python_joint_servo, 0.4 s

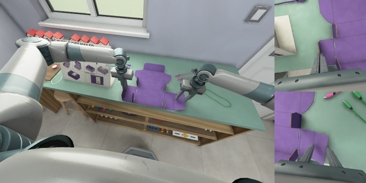R joints 68 46 -84 109 75 -78 63, 552 -207 833, 0 13 -99, -1 -99 -13, 51. L joints 82 40 -100 109 78 -77 70, 556 194 856, 0 0 -100, -1 -100 0, 2. Torso joints 736. Base. Head 11 54. Camera 127 14 1450, 57 12 -82, 20 -98 0
right.servo_j([1.179, 0.803, -1.473, 1.904, 1.311, -1.361, 1.103])
right.gripper.move(0.051)
left.servo_j([1.428, 0.705, -1.751, 1.908, 1.368, -1.350, 1.227])
left.gripper.move(0.002)
torso.move(0.736)
base.move(0.000, 0.000, 0.000)
head.move(0.200, 0.950)

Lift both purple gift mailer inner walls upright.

right.servo_j([1.234, 0.729, -1.457, 1.932, 1.345, -1.421, 1.197])
right.gripper.move(0.050)
left.servo_j([1.428, 0.707, -1.749, 1.907, 1.371, -1.347, 1.224])
left.gripper.move(0.000)
torso.move(0.735)
